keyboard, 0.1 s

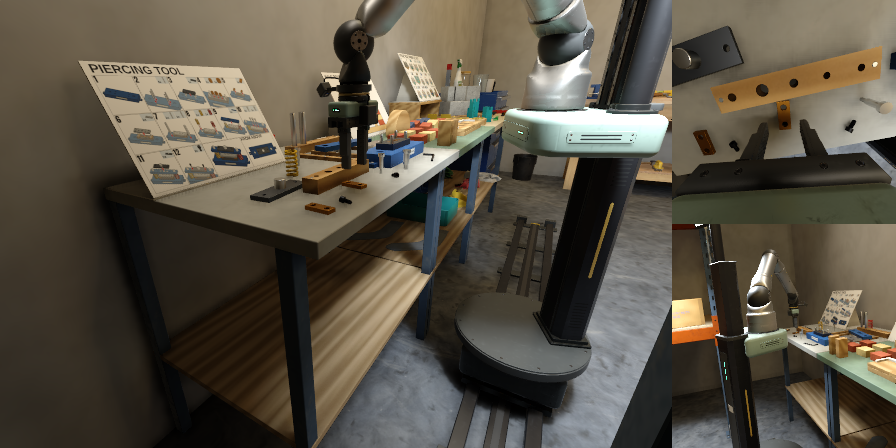R 36 143 709, 0 100 0, 64 0 77, 44. Base. Camera 1020, -1 38 93, 100 3 0

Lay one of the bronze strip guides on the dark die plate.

> f7
